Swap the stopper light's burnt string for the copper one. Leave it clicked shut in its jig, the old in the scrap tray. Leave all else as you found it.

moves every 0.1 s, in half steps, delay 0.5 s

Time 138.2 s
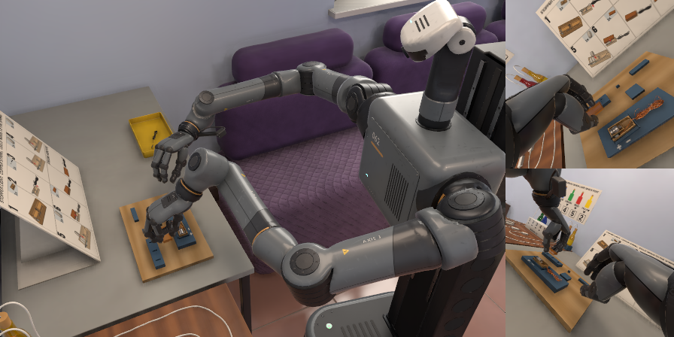C538 R437696490477580444445442440020t517528624i525565624m506565624r487540567e542657560 L445700447493600497593508536016t517469623i525436624m506436624r487459558e523662381

hold
L500500500
hold
hold
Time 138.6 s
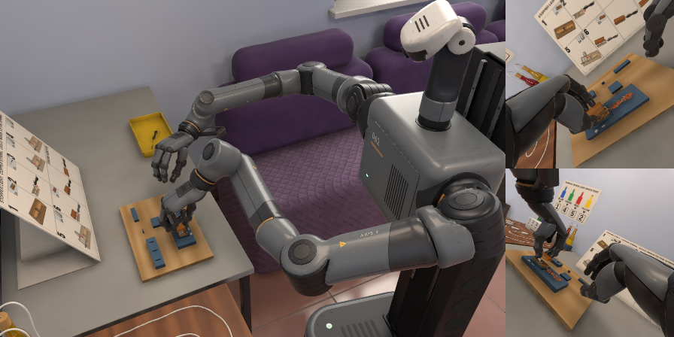C538 R437696490477580444445442440020t517528624i525565624m506565624r487540567e542657560 L449702453493600497593508537016t517469623i525436624m506436624r487458557e523663385

L502504499500502500500
L502510499499504498500
L500512500
L500512500500502500500
L500508500
L499506498
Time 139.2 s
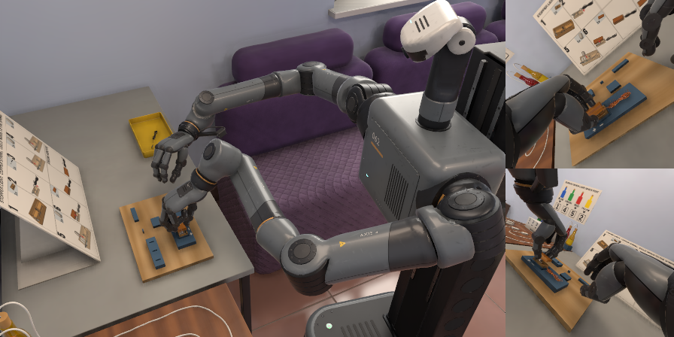C538 R437696490477580444445442440020t517528624i525565624m506565624r487540567e542657560 L450702454493600497593508537016t517469623i525436624m506436624r487458557e523663385

hold
hold
Lt501493498i500504499m500503499r500499499
Lt500498500i500501500m500501500r500500499
